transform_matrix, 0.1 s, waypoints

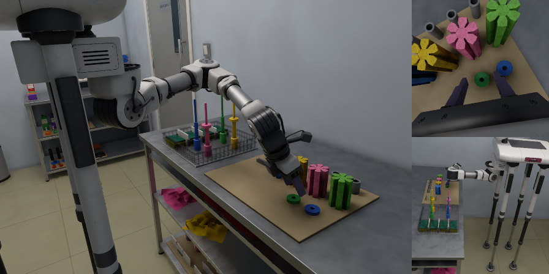R 634 -254 58, 43 -12 -89, -26 -97 0, 58. Base. Camera 66 -739 471, 47 81 -33, 85 -52 -5
matrix: 0.862 -0.260 0.434 0.634 -0.233 -0.966 -0.117 -0.254 0.450 0.000 -0.893 0.058; gripper: 0.058
base: 0.000 0.000 0.000

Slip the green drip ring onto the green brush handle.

matrix: 0.858 -0.268 0.439 0.634 -0.238 -0.963 -0.123 -0.254 0.455 0.001 -0.890 0.046
